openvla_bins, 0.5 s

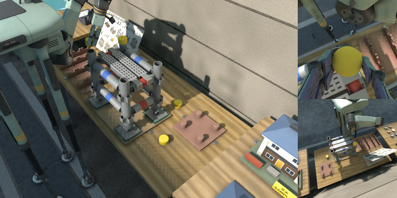R -290 -304 1266, -38 72 58, -25 -68 69, 49. Base. Camera 1770, 0 -72 -69

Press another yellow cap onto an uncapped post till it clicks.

128 141 121 128 128 128 85 128 128 128
